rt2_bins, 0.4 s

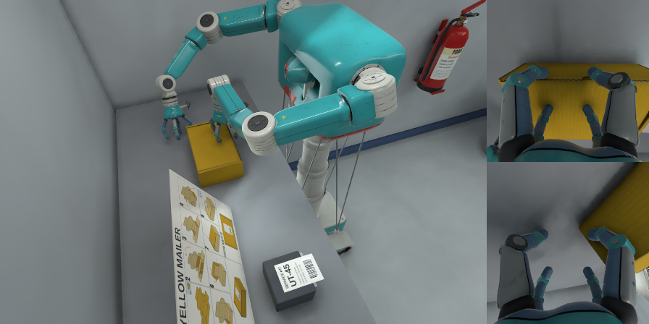R 565 -181 41, 3 48 -88, 11 87 48, 79, tips 0 -46 123, 46 0 123, 0 46 123, -46 0 123. L 388 -61 96, 0 -1 -100, -70 72 -1, 78, tips 0 46 123, 46 0 123, 0 -45 123, -45 0 122. Base. Camera 545 787 891, -16 -64 -75, -95 31 -6

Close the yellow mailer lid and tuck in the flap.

0 128 128 131 128 128 128 94 128 128 128 128 128 128 128 128 128 128 128 128 128 128 132 128 128 128 92 128 128 128 128 128 128 128 127 129 127 128 129 128 128 128
